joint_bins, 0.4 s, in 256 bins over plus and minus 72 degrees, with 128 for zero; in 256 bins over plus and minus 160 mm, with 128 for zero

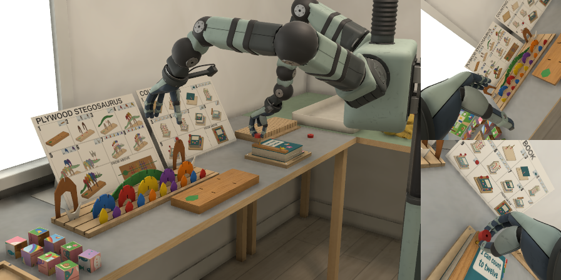R joints 124 7 -8 115 4 27 11, 496 -301 99, -1 0 -100, 94 -33 -1, 19, tips 13 24 104, 20 56 105, 5 53 105, -8 35 47. L joints 148 61 37 92 50 -22 -79, 530 372 325, 0 0 -100, -91 41 1, 81, tips 13 10 103, 18 -89 104, 3 -89 105, -11 -90 102. Torso joints 748. Base. Camera -111 1612 694, 37 -88 -30, -92 -39 0

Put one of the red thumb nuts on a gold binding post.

128 129 127 129 127 129 127 12 128 128 128 128 128 128 128 128 128 128 128 128 128 128 128 128 128 128 128 255 128 128 128 128 128 128 128 128 128 128 128 128 128 128 128 128
